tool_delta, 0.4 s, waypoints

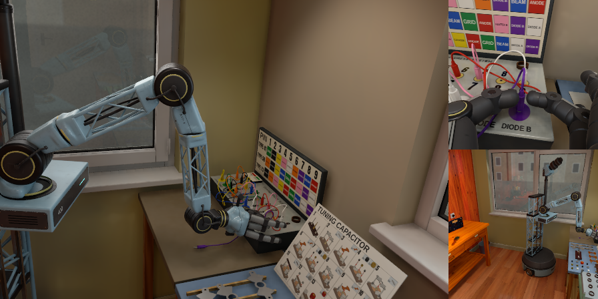R 212 755 1291, 87 21 44, 45 -1 -89, 9, tips 0 -18 159, 30 95 176, 0 14 161, -30 96 176. Base. Camera 1631, 3 35 94, 100 -8 0

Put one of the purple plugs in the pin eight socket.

R501500500502454497513t500494500i500526484m500507499r500527483 B500500500
